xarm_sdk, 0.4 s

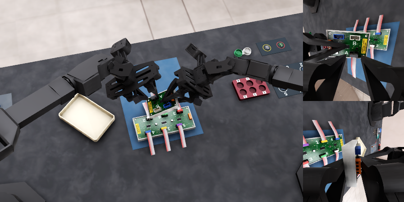R 312 7 156, -5 76 -64, -4 64 76, 16. L 326 54 168, 3 -54 -84, -5 84 -55, 30. Camera -100 137 959, 45 -9 -89, -12 -99 4
right.set_servo_cartesian([312.2, 7.2, 155.7, 130.1, -0.3, -176.2])
right.set_gripper_position(204)
left.set_servo_cartesian([326.3, 53.7, 167.6, -147.0, -0.2, -176.5])
left.set_gripper_position(386)

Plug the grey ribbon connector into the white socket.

right.set_servo_cartesian([312.2, 7.1, 155.7, 130.2, -0.4, -176.2])
right.set_gripper_position(151)
left.set_servo_cartesian([326.4, 50.2, 160.2, -147.0, -0.5, -176.8])
